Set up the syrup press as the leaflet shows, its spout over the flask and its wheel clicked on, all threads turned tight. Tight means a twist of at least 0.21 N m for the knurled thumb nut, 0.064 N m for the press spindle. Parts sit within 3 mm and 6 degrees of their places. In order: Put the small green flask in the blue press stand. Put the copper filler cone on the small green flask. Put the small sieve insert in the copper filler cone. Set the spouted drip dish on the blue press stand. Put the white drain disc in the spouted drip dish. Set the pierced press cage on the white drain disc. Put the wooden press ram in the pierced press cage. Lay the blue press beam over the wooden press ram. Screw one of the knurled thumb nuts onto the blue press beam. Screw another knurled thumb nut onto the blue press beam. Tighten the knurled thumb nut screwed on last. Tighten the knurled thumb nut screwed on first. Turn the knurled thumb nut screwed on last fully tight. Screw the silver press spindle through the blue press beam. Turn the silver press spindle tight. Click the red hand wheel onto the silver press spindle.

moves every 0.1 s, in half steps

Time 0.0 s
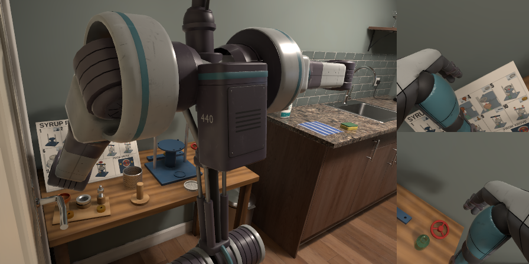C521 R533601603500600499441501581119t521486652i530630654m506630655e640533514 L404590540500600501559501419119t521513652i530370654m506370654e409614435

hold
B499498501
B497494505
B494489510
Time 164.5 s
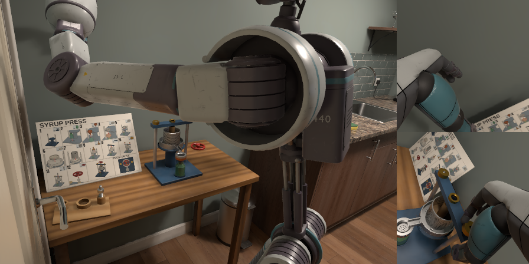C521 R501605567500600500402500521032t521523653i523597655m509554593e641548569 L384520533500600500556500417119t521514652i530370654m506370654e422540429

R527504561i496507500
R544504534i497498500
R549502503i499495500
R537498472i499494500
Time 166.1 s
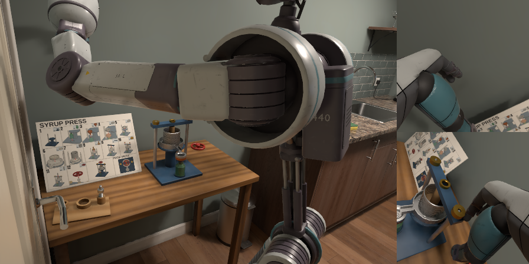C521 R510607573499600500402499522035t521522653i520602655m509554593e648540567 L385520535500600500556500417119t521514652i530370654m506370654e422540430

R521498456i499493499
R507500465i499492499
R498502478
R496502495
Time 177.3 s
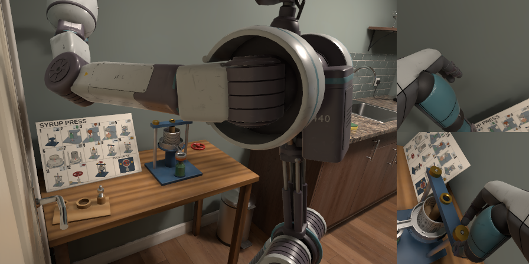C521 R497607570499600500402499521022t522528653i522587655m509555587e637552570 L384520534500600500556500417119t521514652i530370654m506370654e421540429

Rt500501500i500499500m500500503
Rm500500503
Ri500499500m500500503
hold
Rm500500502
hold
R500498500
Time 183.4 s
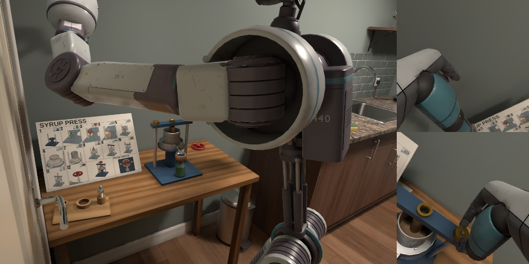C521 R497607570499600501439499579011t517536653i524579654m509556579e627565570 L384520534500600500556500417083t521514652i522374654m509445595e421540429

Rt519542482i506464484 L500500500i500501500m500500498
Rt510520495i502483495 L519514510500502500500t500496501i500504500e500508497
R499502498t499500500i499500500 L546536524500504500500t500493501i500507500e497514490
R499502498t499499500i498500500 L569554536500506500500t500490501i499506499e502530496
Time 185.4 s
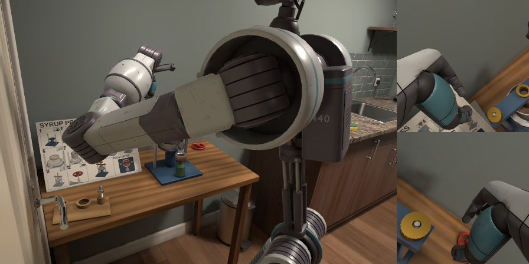C521 R505623594500600500440501580031t521522653i522594654m508554593e636560568 L451589550500600500534500406010t522464651i524422653m508446591e432581423

R499520514 L550570479499508498500
L533544483
L512520490
hold
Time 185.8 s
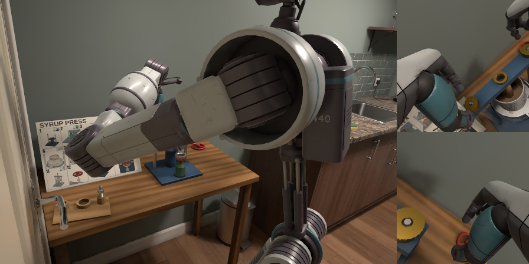C521 R505625596500600500440500580031t521522653i522594654m508554593e636562568 L458599547500600500530500405026t521474653i522410655m508446593e434587420

hold
hold
hold
hold
L501498502
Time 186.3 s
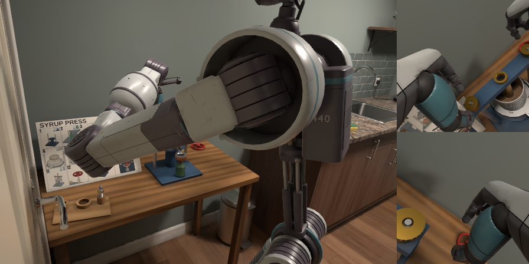C521 R505625596500600500440500580031t521522653i522594654m508554593e636562568 L458599547500600500530500405026t521474653i522410655m508446593e434587419

hold
hold
hold
L503518500503500500500
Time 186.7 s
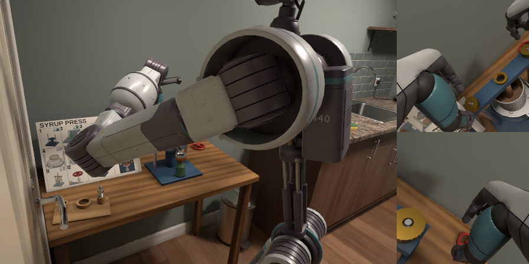C521 R505625596500600500440500580031t521522653i522594654m508554593e636562568 L458599547500600500530500405026t521474653i522410655m508446593e434587420

L505534503
L504532502
L501510502
hold
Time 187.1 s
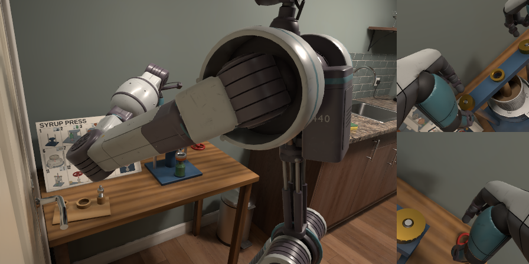C521 R505625596500600500440500580031t521522653i522594654m508554593e636562568 L459604548500600501530501405026t521474653i522410655m508446593e435590418

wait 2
L500504500
L500506500
L500508500
L500506500
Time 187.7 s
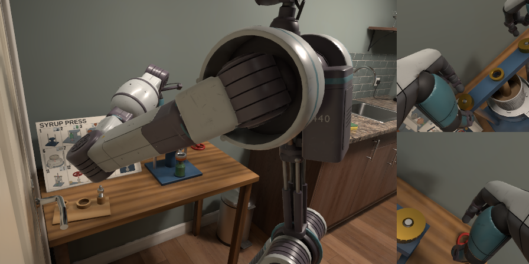C521 R505625596500600500440500580031t521522653i522594654m508554593e636562568 L459604548500600501530501405026t521474653i522410655m508446593e436590418

hold
hold
hold
Lt500496500i500504500
Lt500494500i501506500
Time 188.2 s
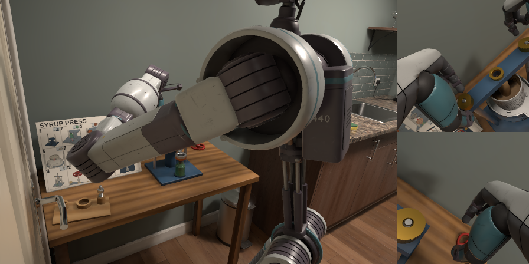C521 R505625596500600500440500580031t521522653i522594654m508554593e636562568 L459605548500600501530501405025t521474653i522411655m508446593e436591418

Li501506500
Lt500496500i501506500
Lt500497500i500506500
Lt500497500i500506500
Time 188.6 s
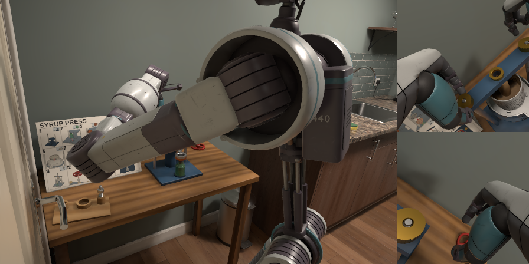C521 R505625596500600500440500580031t521522653i522594654m508554593e636562568 L459605548500600501530501405016t522468653i523418655m508446593e436591418

Lt500501500i500502499
Lt500496499i501506498m500500499
Lt501490498i502511497m500500496
Lt501486497i502514496
Lm500500496
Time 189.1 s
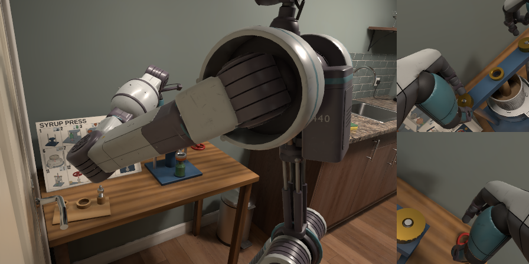C521 R505625596500600500440500580031t521522653i522594654m508554593e636562568 L459605548500600501530501405013t522466653i523420655m508446589e436591418

Lt501487497i502514496m500500496
Lm500500496
Lm500500496
Lm500500496
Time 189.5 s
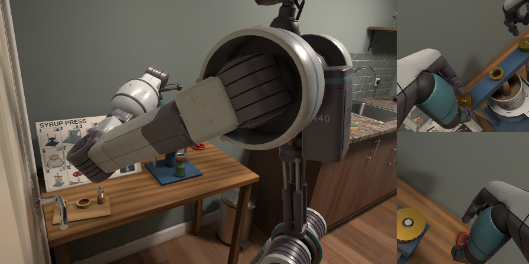C521 R505625596500600500440500580031t521522653i522594654m508554593e636562568 L459605548500600501530501405013t522466653i524420655m508446584e436591418

Lt502476493i504525492m500500496
Lt504461485i507539483m500499497
L500500500500506500500t505456481i508543479
L502500499500516500500t505455481i508544478m500499498
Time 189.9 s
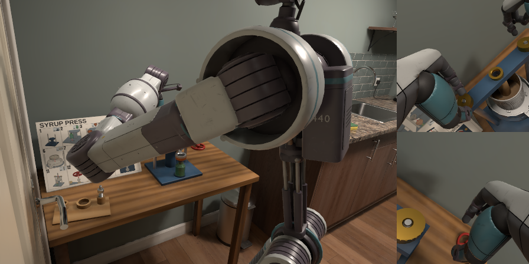C521 R505625596500600500440500580031t521522653i522594654m508554593e636562568 L459605548500600501528501404012t521465653i524421655m508445580e436591418

L500498500500524500500t506455481
L500500500500528500500
L500500500500528500500i508544478
L500500500500528500500
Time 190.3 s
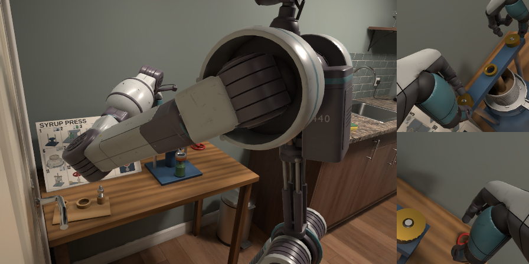C521 R504625596500600500440500580031t521522653i522594654m508554593e636562568 L459605548499600501509501400012t522465653i523421655m508444579e434589416

L500500500500528497500e489484493
L500500500500526497500
L502500499500524500500
L504500499500524500500
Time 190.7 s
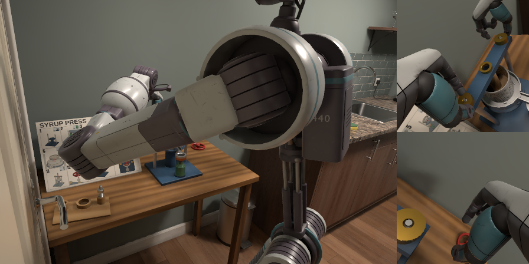C521 R504625596500600500440500580031t521522653i522594654m508554593e636562568 L459605548500600501492501400012t526464653i523421655m508444579e432586415

L504500499500520500500
L506500501500514497500t499457481
L506500501499512498500
L506500501500510500500
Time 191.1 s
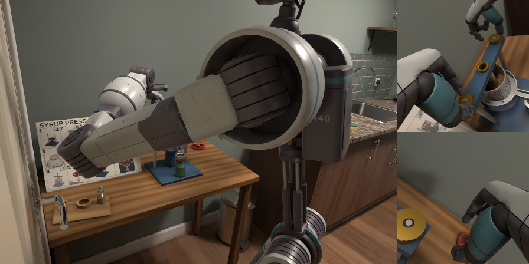C521 R504625596500600500440500580031t521522653i522594654m508554593e636562568 L458605548500600501483501401012t527464653i523421655m508444579e431585416

L506500501500510500500
L506500501499510498500
L503500500500500500500
L503500500t497457481i509546477
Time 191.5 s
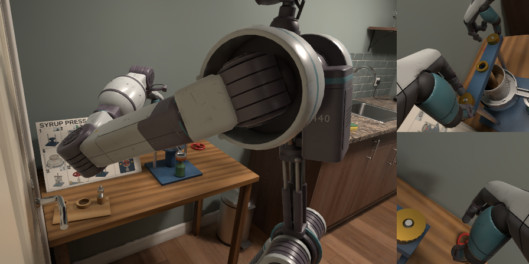C521 R504625596500600500440500580031t521522653i522594654m508554593e636562568 L458605548499600502482501402012t527464653i523421655m508444579e431585416

L502500499500498500500
hold
hold
L501500502500508500500
L501500502500516500500t496457481
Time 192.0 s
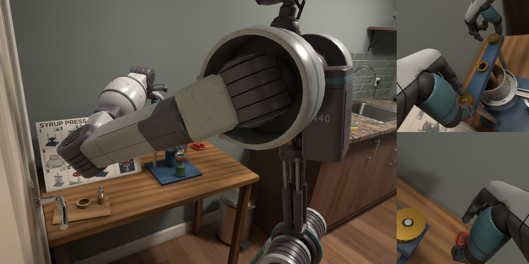C521 R505625596500600500440500580031t521522653i522594654m508554593e636562568 L458605548499600502481501402012t527464653i523420655m508444579e431585415

L501500502499520498500
L500500500500498500500
hold
hold
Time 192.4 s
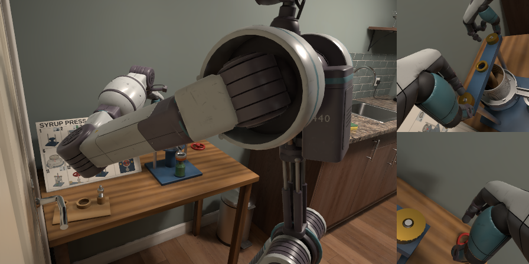C521 R505625596500600500440500580031t521522653i522594654m508554593e636562568 L458605548499600502481502402012t526464653i523420655m508444579e431585415

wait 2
Lt498464486i507541482
Lt497484496i503518495
Lt499500500i499500500
Lt500501500i500499500
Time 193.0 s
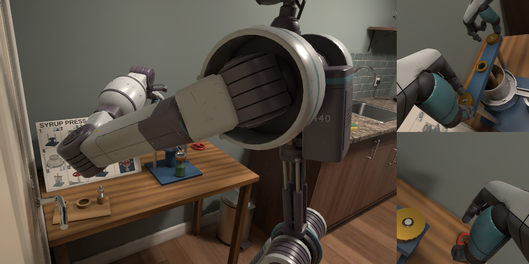C521 R505625596500600500440500580031t521522653i522594654m508554593e636562568 L459605548499600502480502402014t526466653i523419655m508444579e431585415

Li500499500
Lt499500499
Lt499501499i499499499
Lt498505500i499495499m500500502
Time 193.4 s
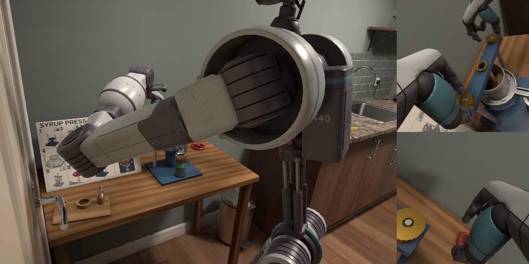C521 R505625596500600500440500580031t521522653i522594654m508554593e636562568 L458605548499600502479501402017t526468653i523417655m508444579e431585415

Lt497509500i499491499m500502505
Lt497507501m500500507
Lt497503500i499497500m500500507
Lm500500507
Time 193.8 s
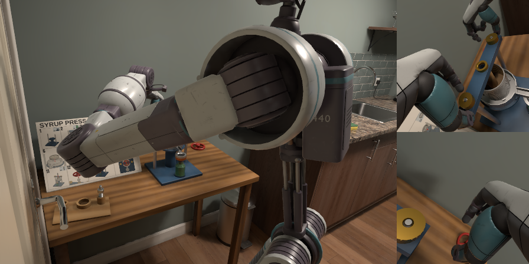C521 R505625596500600500440500580031t521522653i522594654m508554593e636562568 L458605548499600502479501402027t522475653i522409654m508445587e431585415

Li500501500m500500503
Lm500500503
Lm500500503
hold
Lm500500502
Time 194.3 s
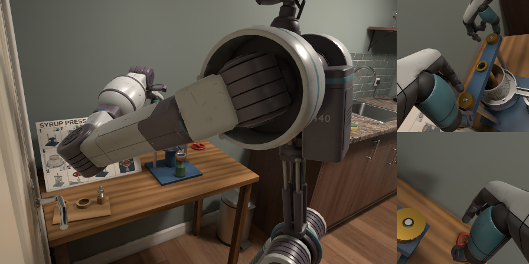C521 R505625596500600500440500580031t521522653i522594654m508554593e636562568 L458605548499600502479501402026t522474653i522410654m509446592e431585415

hold
L500494500
L500488500
L500488500500488500500
L500496500500474500500
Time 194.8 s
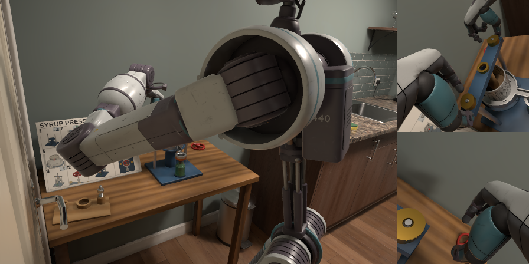C521 R505625596500600500440500580031t521522653i522594654m508554593e636562568 L458603548499600502482501402026t522474653i522410654m509446593e431584416

L503500500500466500500
L502500499500464500500
L502500499500464500500
L500502500500464500500
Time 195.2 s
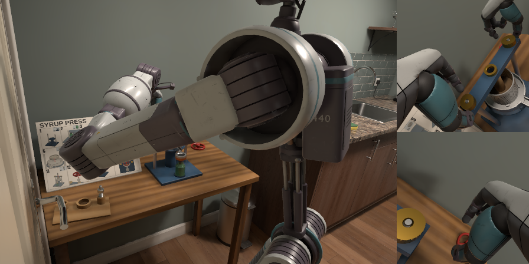C521 R505625596500600500440500580031t521522653i522594654m508554593e636562568 L458603548499600501507501400026t522474653i522410654m509446593e433587416

L500502500500464500500
L502500499500464500500
L502500499498464501500
L502500499498464501500
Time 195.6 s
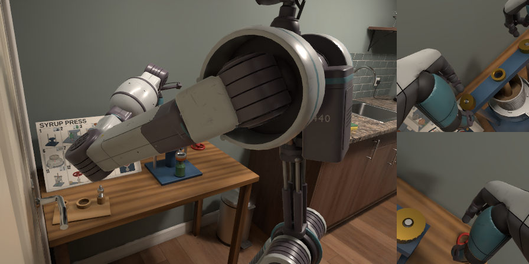C521 R505625596500600500440500580031t521522653i522594654m508554593e636562568 L458603548500600501530501404026t522474653i522410654m509446593e435590418

L500500500498464501500
L502502499500462500500
L502502499500464500500e514504523
L502502499498464501500
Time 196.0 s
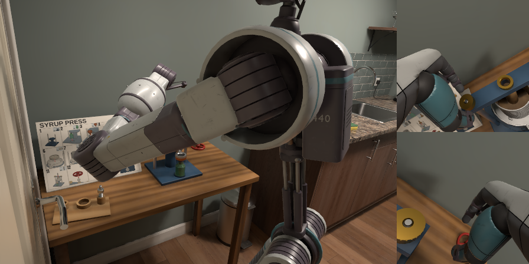C521 R505625596500600500440500580031t521522653i522594654m508554593e636562568 L459604547500600501556501417026t522474653i522410654m509446593e439592422

L500498500500476503500
hold
L500502500498498501500
hold
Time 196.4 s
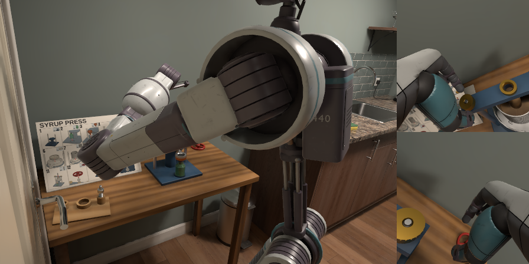C521 R505625596500600500440500580031t521522653i522594654m508554593e636562568 L459603547499600501565501424026t522474653i522410654m509446593e440592425

hold
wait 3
L500502500
L498504501502500499500
L498506501
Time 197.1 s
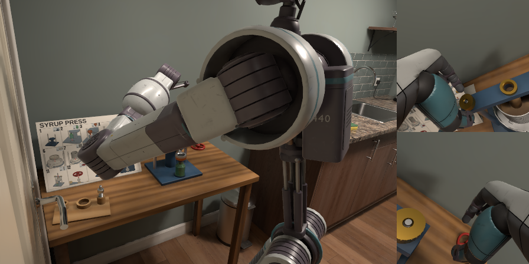C521 R505625596500600500440500580031t521522653i522594654m508554593e636562568 L459604547500600501565501424026t522474653i522410654m509446593e440592425

L499506498
hold
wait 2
Lt500498500i500502500
Lt500496500i501504500
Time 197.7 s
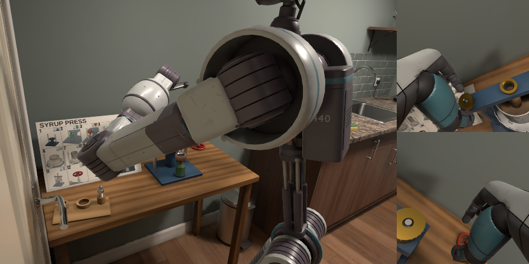C521 R505625596500600500440500580031t521522653i522594654m508554593e636562568 L458605547500600501565501424026t522474653i522410654m509446593e440593424

hold
Lt499496500i500504500
Lt500497500i500504500
Lt500497500
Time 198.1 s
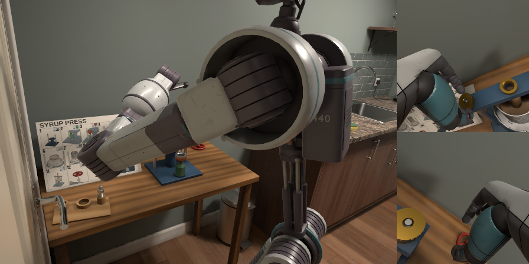C521 R505625596500600500440500580031t521522653i522594654m508554593e636562568 L458605547500600501565501424019t521469653i523415655m509446593e440593424

Lt500497500i500504500
Lt500497500i500504500
Lt500501500
Lt499500500i500501500
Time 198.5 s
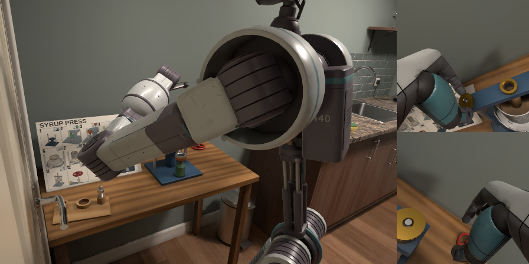C521 R505625596500600500440500580031t521522653i522594654m508554593e636562568 L458605547500600501565501424016t521468653i523418655m509446593e440593424

Lt500496499i500504499m500500499
Lt501493499i501505499m500501496
Lt501494499i501505499
Li501505499m500500496
Lt501494499i501506499m500500496
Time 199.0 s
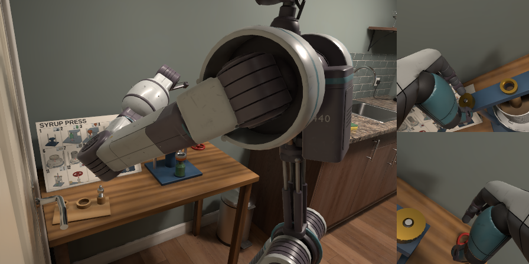C521 R505625596500600500440500580031t521522653i522594654m508554593e636562568 L458605547500600501565501424014t521467653i523419655m509446589e440593424

Lt500494499m500500496
L501500502t500493499m500500496
Lt501488497i502511497m500500496
Lt502480495i503520494
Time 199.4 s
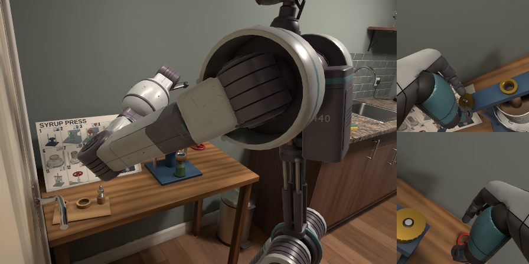C521 R505625596500600500440500580031t521522653i522594654m508554593e636562568 L458605547500600501565501424013t521466653i523420655m509446583e440593424

L500500500500504500500t504470490i505529489m500499497
L501500502500516500500t504465487i506534486
L501500502500524500500t505461485i507537484m500499498
L500500503499528498500t506459483i508539481m500499498
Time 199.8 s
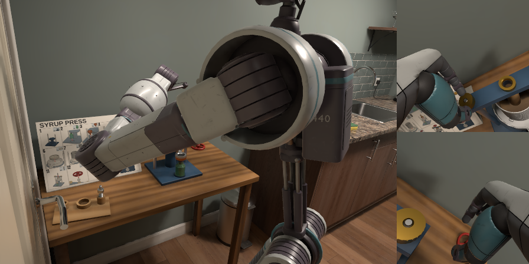C521 R505625596500600500440500580031t521522653i522594654m508554593e636562568 L458605547500600501558501419011t520465653i523421654m509445580e439592422

L500500503499528498500i508540481
L501500502502528499500t507458482
L501500502502528499500t507456481i508542480
L501500502502526499500
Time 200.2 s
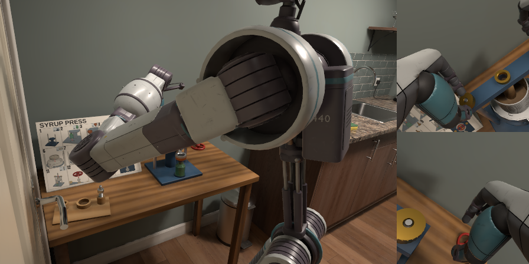C521 R504625596500600500440500580031t521522653i522594654m508554593e636562568 L458605547500600500541500409011t522464653i523421654m509444579e437591419

L503500503502524499500t505457481
L503500503502524499500
L505500503500522500500
L505500503500516500500
